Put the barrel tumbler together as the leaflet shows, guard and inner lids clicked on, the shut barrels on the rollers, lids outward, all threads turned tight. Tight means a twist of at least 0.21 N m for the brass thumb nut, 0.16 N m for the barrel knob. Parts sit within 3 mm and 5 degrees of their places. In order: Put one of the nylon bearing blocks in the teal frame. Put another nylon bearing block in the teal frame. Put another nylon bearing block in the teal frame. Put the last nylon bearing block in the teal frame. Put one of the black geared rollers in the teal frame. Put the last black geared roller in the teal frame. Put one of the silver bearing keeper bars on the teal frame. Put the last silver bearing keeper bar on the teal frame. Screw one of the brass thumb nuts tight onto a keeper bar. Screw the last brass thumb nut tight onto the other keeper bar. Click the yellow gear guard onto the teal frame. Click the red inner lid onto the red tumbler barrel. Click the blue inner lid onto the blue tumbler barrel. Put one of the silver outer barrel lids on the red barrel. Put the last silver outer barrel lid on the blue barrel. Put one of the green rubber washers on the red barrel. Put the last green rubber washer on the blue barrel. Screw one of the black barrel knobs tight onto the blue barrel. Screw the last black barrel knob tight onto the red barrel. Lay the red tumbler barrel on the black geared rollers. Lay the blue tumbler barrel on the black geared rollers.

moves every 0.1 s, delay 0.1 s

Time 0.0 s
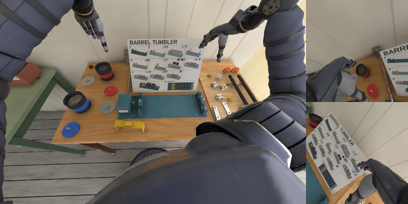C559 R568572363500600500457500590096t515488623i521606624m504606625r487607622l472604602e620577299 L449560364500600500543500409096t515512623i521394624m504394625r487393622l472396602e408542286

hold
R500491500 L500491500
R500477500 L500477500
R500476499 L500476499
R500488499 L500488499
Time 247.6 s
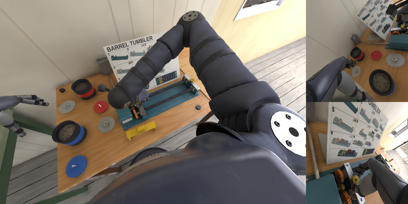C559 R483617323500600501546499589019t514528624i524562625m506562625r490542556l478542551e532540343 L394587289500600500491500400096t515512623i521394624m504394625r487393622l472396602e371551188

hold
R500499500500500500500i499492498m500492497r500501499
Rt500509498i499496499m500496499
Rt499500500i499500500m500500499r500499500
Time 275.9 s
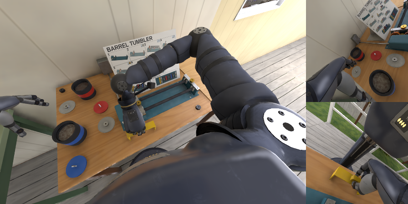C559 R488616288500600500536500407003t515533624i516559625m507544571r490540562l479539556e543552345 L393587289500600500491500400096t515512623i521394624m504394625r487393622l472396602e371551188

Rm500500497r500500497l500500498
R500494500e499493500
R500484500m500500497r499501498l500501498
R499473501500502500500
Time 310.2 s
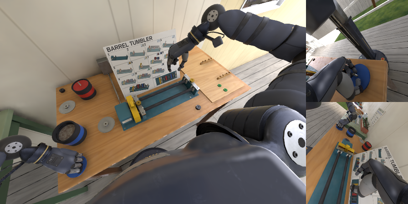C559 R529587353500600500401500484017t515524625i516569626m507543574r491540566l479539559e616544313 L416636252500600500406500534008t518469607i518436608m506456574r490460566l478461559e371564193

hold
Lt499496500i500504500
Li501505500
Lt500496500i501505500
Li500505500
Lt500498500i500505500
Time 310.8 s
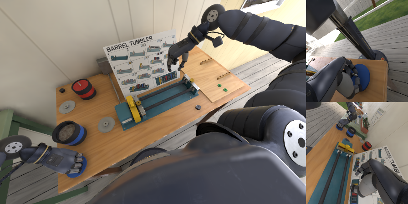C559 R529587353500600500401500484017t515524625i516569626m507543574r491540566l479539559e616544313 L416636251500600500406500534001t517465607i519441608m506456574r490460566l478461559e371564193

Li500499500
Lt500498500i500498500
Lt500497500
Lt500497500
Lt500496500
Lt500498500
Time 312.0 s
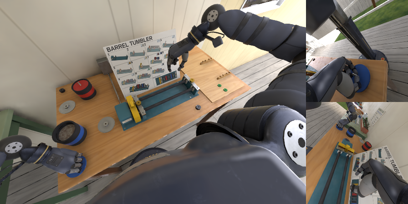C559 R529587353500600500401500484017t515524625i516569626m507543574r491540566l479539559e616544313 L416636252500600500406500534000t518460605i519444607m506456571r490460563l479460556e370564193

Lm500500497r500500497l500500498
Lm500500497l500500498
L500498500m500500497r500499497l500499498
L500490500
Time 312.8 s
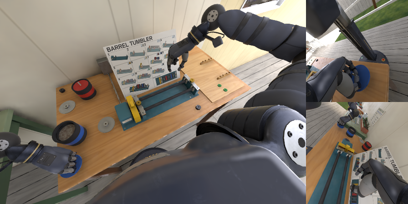C559 R529587353500600500401500484017t515524625i516569626m507543574r491540566l479539559e616544313 L415626252500600500406500533000t518460606i519444608m507456564r490459557l478459552e370561192

L493461519497492499500
L490466527496488498500
L488471533495485498500
L486479538494483498500
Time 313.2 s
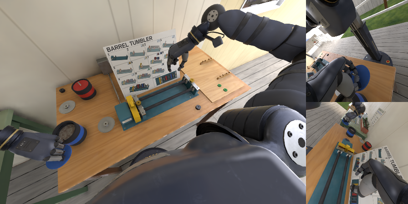C559 R529587353500600500401500484017t515524625i516569626m507543574r491540566l479539559e616544313 L412610262502600495402503518000t518460606i519444607m507455563r490458556l478458551e369561195

L484487542494482498500
L484496543494481497500
L485503540495481497500
L489508527497487498500
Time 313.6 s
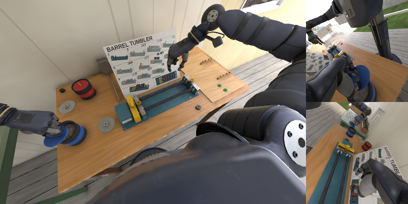C559 R529587353500600500401500484017t515524625i516569626m507543574r491540566l479539559e616544313 L405605279509599487401508490000t518460606i519444607m507455563r490458556l478458551e368567208

L494509513499494500500
L498506504e500500502
Le499496499
hold
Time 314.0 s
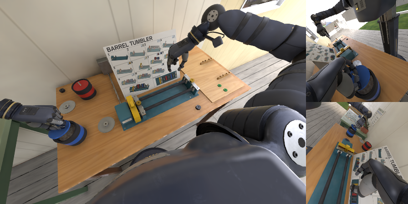C559 R529587353500600500401500484017t515524625i516569626m507543574r491540566l479539559e616544313 L403608285511598486402508481000t518460606i519444607m507455563r490458556l478458551e369570213

L500501500
hold
hold
hold
L502499499500499499500
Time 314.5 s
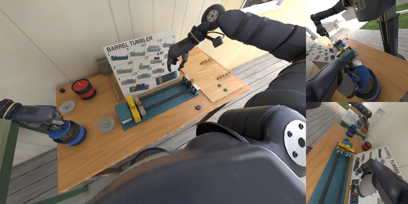C559 R529587353500600500401500484017t515524625i516569626m507543574r491540566l479539559e616544313 L403608285511598486402508482000t518459606i519444607m507455563r490458556l478458551e369569213

L503500499
L502505499
L501510499
L500511499
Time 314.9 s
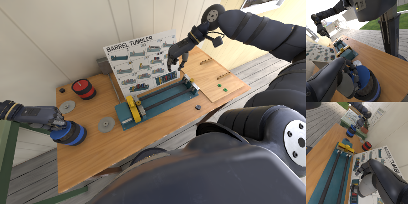C559 R529587353500600500401500484017t515524625i516569626m507543574r491540566l479539559e616544313 L404610285512598486402509481000t518459606i519444607m507455563r490458556l478458551e369569212

L500508500
L500505502
L500504504
L499503504
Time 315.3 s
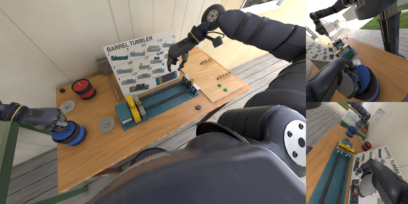C559 R529587353500600500401500484017t515524625i516569626m507543574r491540566l479539559e616544313 L404613285512598486402509481000t518459605i519444607m507455563r490458556l478458551e369571213

L500502504501500501500t500496499i500505497r500499500
L501502503505500501500
L502503501510500502500
L502504499512500503500
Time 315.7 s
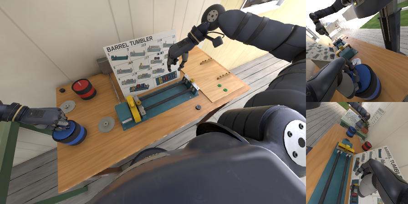C559 R529587353500600500401500484017t515524625i516569626m507543574r491540566l479539559e616544313 L404614286511599491402509481000t518461606i519445607m507455563r490457556l478458551e369571212

L502504498512500502500
L501504498508500501500
L501504498
hold
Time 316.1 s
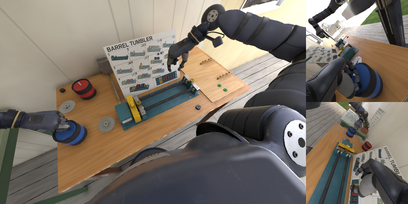C559 R529587353500600500401500484017t515524625i516569626m507543574r491540566l479539559e616544314 L404616286508600505402509482000t518461606i519445607m507455563r490457556l478458551e369569205

hold
L501499500
L499497498500500500500
L498497498t501493497i501504498
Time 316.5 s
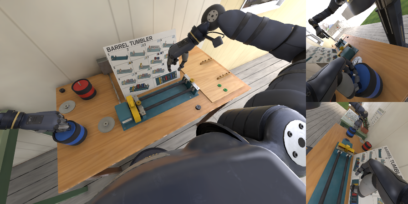C559 R529587353500600500401500484017t515524625i516569626m507543574r491540566l479539559e616544313 L404616285508600505402509482000t518461606i519445607m507455563r490457556l478458551e369568204

R500500500 L498499497
L498501498497500502500
L499502499494500505500
L500503500494500506500
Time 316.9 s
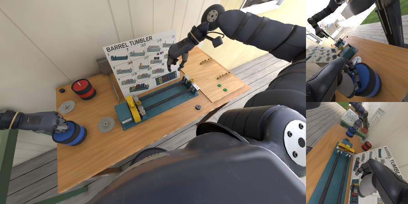C559 R529587353500600500401500484017t515524625i516569626m507543574r491540566l479539559e616544313 L403615285506600503402506482000t518459606i519443608m507455563r490457556l478458551e369568204

L501503501494500505500
L501503501
L501502501499500501500
L501501501
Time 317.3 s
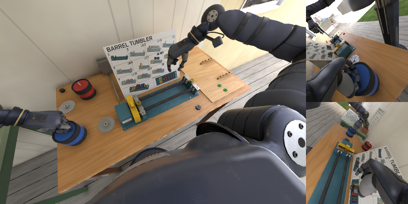C559 R529587353500600500401500484017t515524625i516569626m507543574r491540566l479539559e616544313 L403617285500600496402500482000t518460606i519443607m507455563r490457556l478458551e369569208

hold
L501501501
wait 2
L501503500502500500500
L500505500504500500500
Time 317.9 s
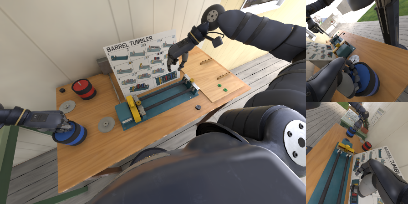C559 R529587353500600500401500484017t515524625i516569626m507543574r491540566l479539559e616544314 L403617285500600496402499482000t518460606i519444607m507455563r490457556l478458551e369570209

L500507500
R500500500 L500510500
L500512500
L500512500
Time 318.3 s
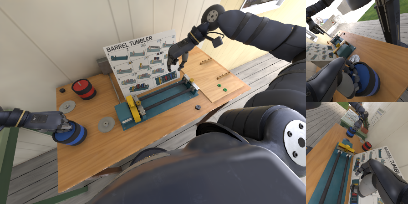C559 R529587353500600501401500484017t515524625i516569626m507543574r491540566l479539559e616544314 L403618285500600500402500482000t519461605i519444606m507455563r490457556l478458551e369569207

L500513500
hold
L500509500
L500504500
L500501500
L500498500
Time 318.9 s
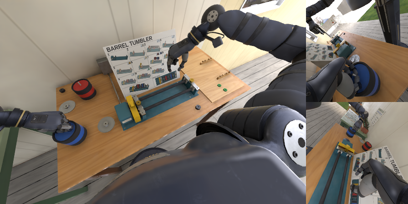C559 R529587353500600500401500484017t515524625i516569626m507543574r491540566l479539559e616544314 L403617285500600500402500482000t519461605i519444606m507455563r490457556l478458551e369569207

L500496500
L500495500
R500500500
R500500500 L501497500t500494496i501507496
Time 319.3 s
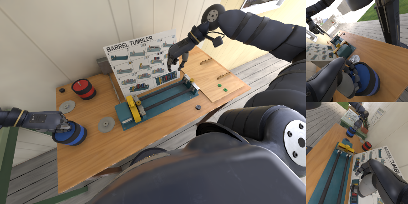C559 R529587353500600500401500484017t515524625i516569626m507543574r491540566l479539559e616544313 L403616285500600499402500482000t518460607i519444608m507455563r490457556l478458551e369569207

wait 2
Lt500495497i501505497
Lt500498499i500502499
L500499500t500501500i500499500
Lt500502500i500498500
Lt500503500i500496500
Lt500504500i499496500
